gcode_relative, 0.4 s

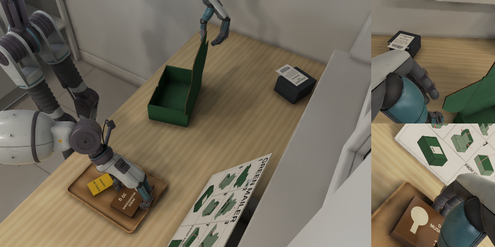R 639 -394 30, 3 -12 -99, 100 -8 4, 79, tips 21 8 153, 30 107 155, 6 107 154. L 643 263 185, -10 -55 -83, -99 -5 15, 24, tips 22 -36 153, 29 -80 155, 6 -81 154. Base. Camera 945 -738 928, -23 59 -78, 92 39 2

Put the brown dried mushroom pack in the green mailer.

T1 G91 G1 X-1.6 Y0.2 Z45.4 A0.0 B1.0 C0.0 S63.9
T2 G91 G1 X0.0 Y0.0 Z0.0 A0.0 B0.0 C0.0 S24.9
